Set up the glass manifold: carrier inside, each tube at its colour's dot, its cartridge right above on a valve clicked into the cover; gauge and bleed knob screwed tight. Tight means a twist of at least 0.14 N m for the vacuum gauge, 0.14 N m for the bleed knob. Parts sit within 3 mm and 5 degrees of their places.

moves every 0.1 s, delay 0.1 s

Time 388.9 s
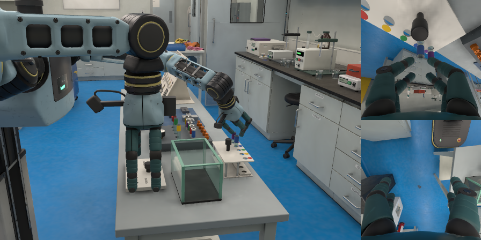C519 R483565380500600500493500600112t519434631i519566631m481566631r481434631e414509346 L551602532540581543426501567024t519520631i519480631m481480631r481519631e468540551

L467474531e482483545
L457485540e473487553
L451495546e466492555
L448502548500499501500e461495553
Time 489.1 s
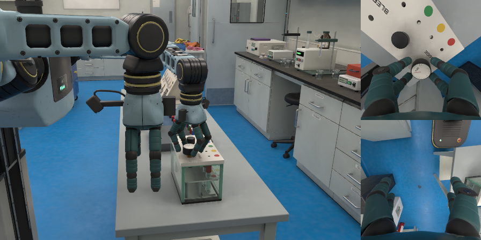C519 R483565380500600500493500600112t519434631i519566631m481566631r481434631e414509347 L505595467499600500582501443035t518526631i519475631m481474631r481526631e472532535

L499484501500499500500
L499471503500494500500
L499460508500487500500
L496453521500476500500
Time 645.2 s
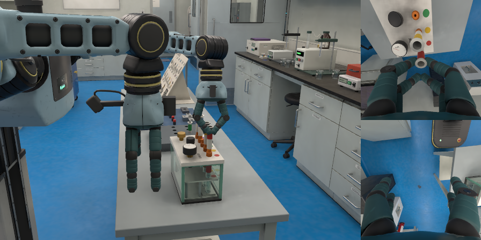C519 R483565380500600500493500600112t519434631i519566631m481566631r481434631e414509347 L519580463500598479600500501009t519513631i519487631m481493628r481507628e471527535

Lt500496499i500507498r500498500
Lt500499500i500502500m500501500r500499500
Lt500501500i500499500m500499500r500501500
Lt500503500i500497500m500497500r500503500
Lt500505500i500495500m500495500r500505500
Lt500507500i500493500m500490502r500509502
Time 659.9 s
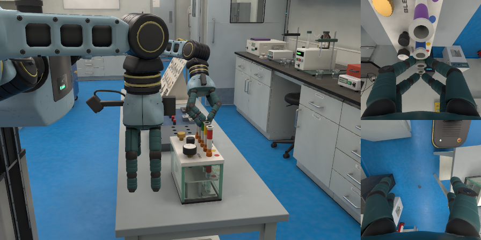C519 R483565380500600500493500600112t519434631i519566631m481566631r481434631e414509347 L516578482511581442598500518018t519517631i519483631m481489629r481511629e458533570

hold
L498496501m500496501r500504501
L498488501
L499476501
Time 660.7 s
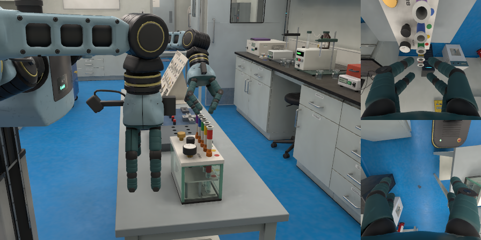C519 R483565380500600500493500600112t519434631i519566631m481566631r481434631e414509347 L516568482511581442598500519025t519521631i519479631m481479631r481521631e458529570

L494474530e487493516
L494486530e487498516
L495497525e489501513
L496504517e492502509
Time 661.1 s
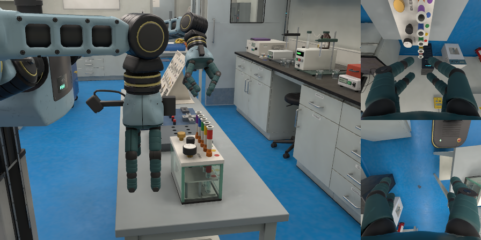C519 R483565380500600500493500600112t519434631i519566631m481566631r481434631e414509346 L515557490511581442598499519025t519521631i519479631m481479631r481521631e455526575

L498507509
L498506504
hold
hold
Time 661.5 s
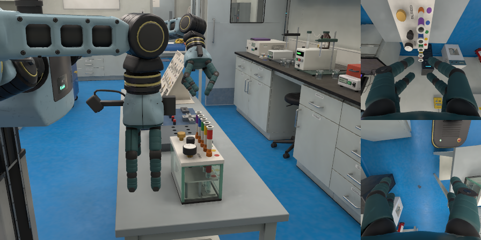C519 R483565380500600500493500600112t519434631i519566631m481566631r481434631e414509347 L514559494511581442598500519025t519521631i519479631m481479631r481521631e452526577

L499500501
hold
hold
hold
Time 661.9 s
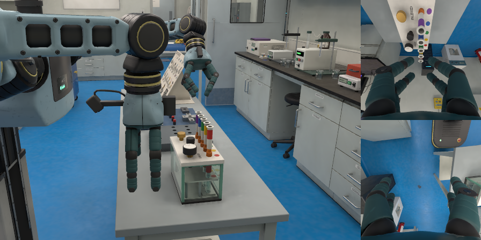C519 R483565380500600500493500600112t519434631i519566631m481566631r481434631e414509347 L514559494511581442598500519025t519521631i519479631m481479631r481521631e452526577

hold
hold
hold
hold
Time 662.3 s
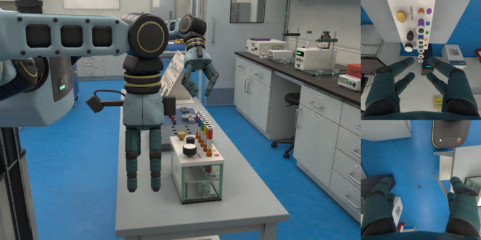C519 R483565380500600500493500600112t519434631i519566631m481566631r481434631e414509347 L514559494511581442598500518025t519521631i519479631m481479631r481521631e452526577

done
